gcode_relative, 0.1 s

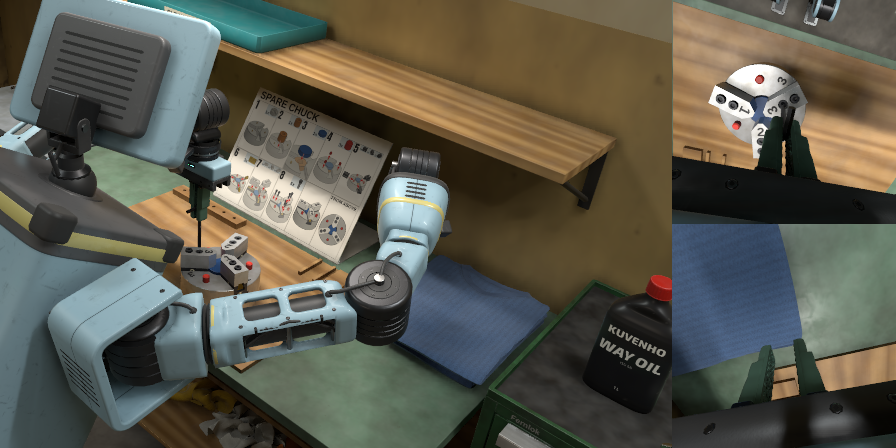R 600 -321 162, 0 -1 -100, -100 0 0, 22. L 400 21 198, -4 -1 -100, -7 100 0, 6. Base. Camera -377 -901 893, 69 52 -50, 65 -75 11

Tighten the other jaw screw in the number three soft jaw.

T2 G91 G1 X0.8 Y0.3 Z-0.3 A-0.1 B0.1 C11.8 S0.0
